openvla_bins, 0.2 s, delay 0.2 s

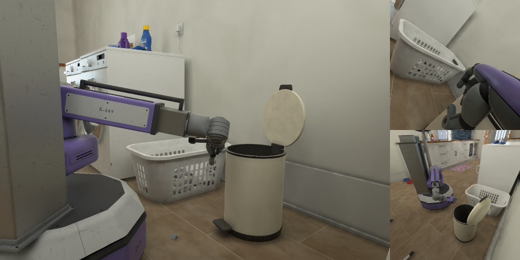R 62 110 1034, 0 85 53, 2 -53 85, 18, tips 16 22 106, 17 74 105, 7 36 87, -9 31 78, -18 32 70. Camera 582, 1 -99 -14

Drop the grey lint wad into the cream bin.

102 166 129 113 111 125 54 128 128 128 128 128 128 128 128 128 128 128 128 128 128 128
